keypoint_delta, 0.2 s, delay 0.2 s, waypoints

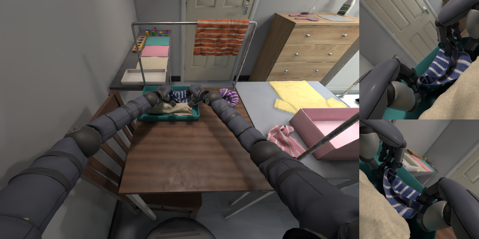R 57 534 657, -22 87 43, -39 -49 78, 4, tips 15 38 124, 21 58 125, 4 57 125, -12 56 121, -27 58 110. L -57 534 656, 16 88 45, -30 48 -83, 0, tips 16 -42 122, 21 -57 125, 4 -56 124, -12 -53 121, -27 -55 109. Base. Head -4 48. Camera 1347, 0 74 67, 100 0 0

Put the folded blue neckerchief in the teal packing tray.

R502497493506507487494492511t500491500i500507500m500507500r500509500l500509500 L499495496493512474508494510t499514502i500493500m500492501r500488500l500489500 B500500500
